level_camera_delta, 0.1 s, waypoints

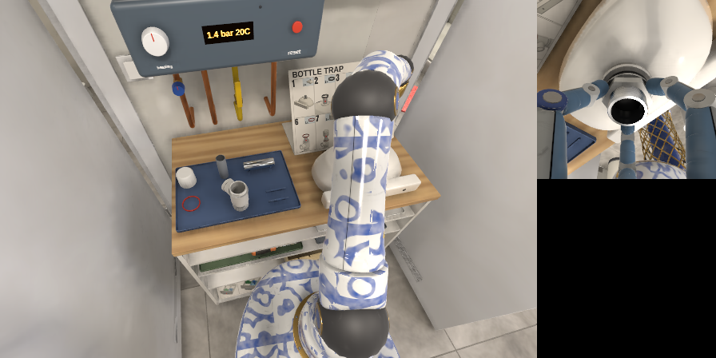R 317 579 577, 1 100 -2, 46 -2 -89, 48, tips 0 -31 146, 29 16 146, -26 17 146. Base. Camera 714, 0 80 61, 100 0 0

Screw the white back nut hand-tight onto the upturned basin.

R500500501500542499486t500522492i474485488m526484487 B500500500
